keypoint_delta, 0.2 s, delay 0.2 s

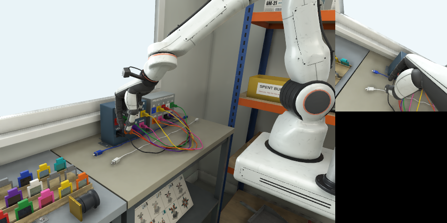R -139 297 751, -8 99 -7, -67 0 74, 5, tips 21 48 176, 22 85 178, 9 62 106, -14 57 94, -30 55 85. Base. Camera 427, 2 30 95, 100 -6 0

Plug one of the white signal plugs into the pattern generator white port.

R496538493515500496499500490t500500500i500500500m500500500r500500500l500500500
